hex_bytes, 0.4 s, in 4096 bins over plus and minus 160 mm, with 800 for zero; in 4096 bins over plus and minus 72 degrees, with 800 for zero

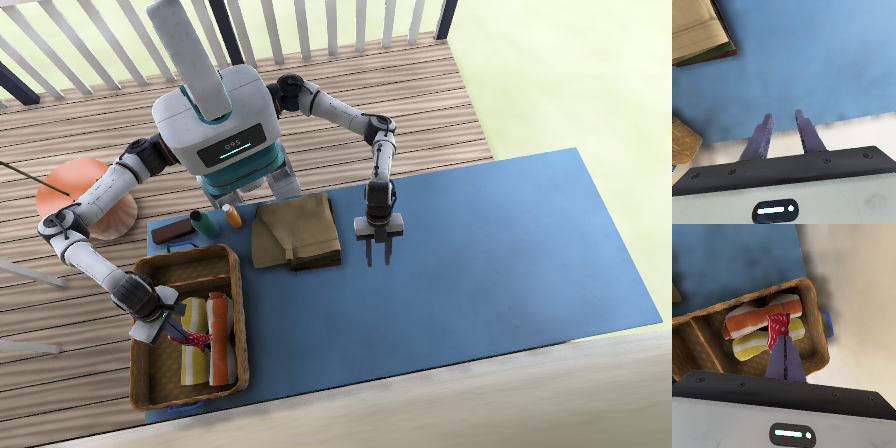R -448 1029 94, 4 97 -24, -28 -22 -93, 2. L 96 1079 312, 5 90 -42, 99 0 11, 42. Base. Camera 1296, -3 93 37, 100 3 0

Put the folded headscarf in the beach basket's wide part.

5F99E28697EB8096D4FFF800800800800800800AC3800800800
